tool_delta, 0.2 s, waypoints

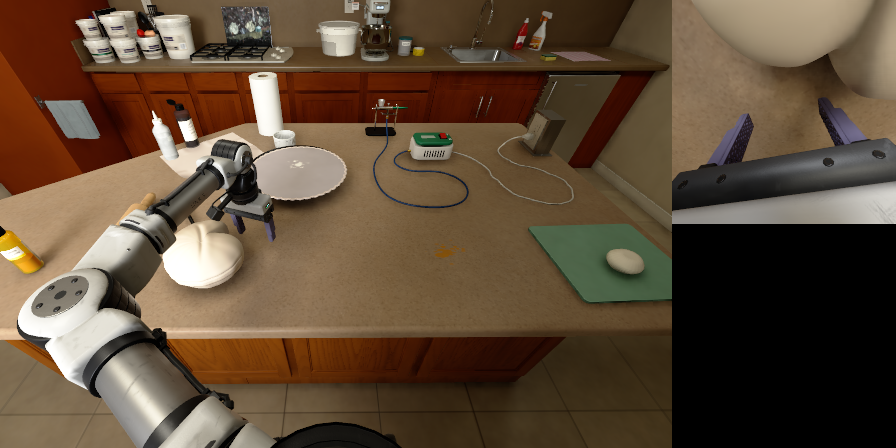R -207 522 548, 3 100 5, -94 1 33, 80. Base. Head 0 42. Camera 1483, 0 67 74, 100 0 0

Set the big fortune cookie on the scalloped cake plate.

R504512499501499517500 B500500500
